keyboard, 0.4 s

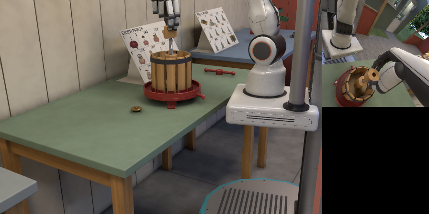R 32 217 1599, 3 100 1, 23 0 -97, 46, tips 21 31 177, 33 98 178, 9 99 178, -15 61 79, -31 59 72. Base. Camera 1302, -1 34 94, 100 3 0

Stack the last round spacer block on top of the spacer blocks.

> f8 x15
